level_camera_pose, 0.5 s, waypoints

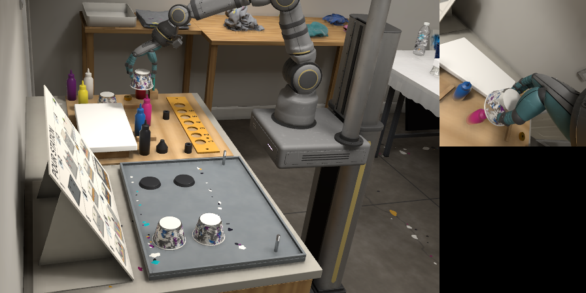R -184 564 1556, 0 100 0, -99 0 -15, 50, tips 13 9 105, 17 72 106, 3 72 105. Base. Camera 741, 5 45 89, 100 -10 0
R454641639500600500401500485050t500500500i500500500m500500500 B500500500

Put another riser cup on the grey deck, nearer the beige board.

R457641602500600500407500463036t499510499i500493500m500495499
